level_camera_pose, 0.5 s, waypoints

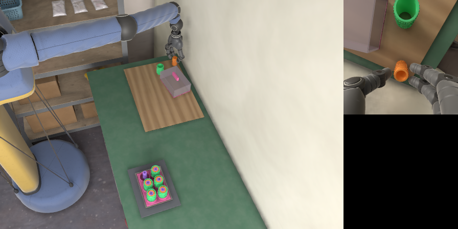R 97 1431 1498, 3 100 1, -65 1 76, 36, tips 0 -30 177, 15 29 178, -15 29 178. Camera 2363, 4 81 59, 100 -5 0
R524858625503600501435501576036t500500500i500500500m500500500

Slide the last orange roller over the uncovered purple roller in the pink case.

R524858624503600501435501576024t500506500i500494500m500494500
